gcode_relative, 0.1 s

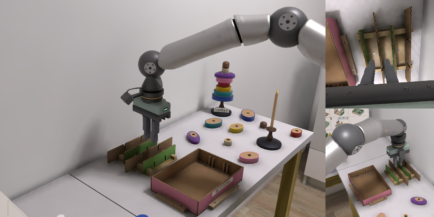R 678 227 86, 0 0 -100, 100 -5 0, 20. Camera 16 963 599, 59 -70 -39, -76 -65 3

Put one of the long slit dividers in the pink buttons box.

G91 G1 X0.3 Y0.6 Z-0.8 A0.0 B-0.1 C0.7 S20.0
